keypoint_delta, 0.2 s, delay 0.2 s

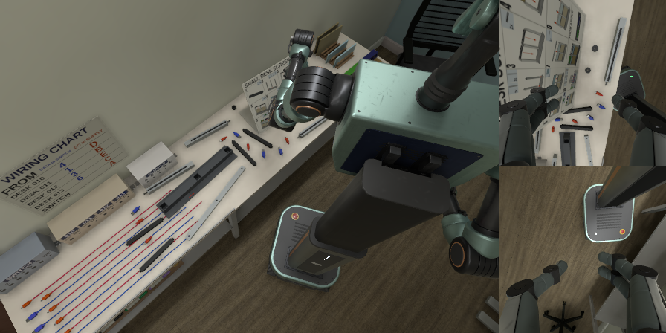R 646 1135 384, -5 100 -4, -95 -4 30, 45, tips 0 -31 145, 12 30 146, -12 30 146. L 210 984 904, 4 100 2, 69 -1 -72, 79, tips 0 53 146, 12 -44 147, -12 -44 147. Base. Camera 1271, 0 90 44, 100 0 0

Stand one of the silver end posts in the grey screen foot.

R500500500504500499496500501t500500500i500500500m500500500 L508521491469501509542499499t500486500i500511500m500511500 B500500500
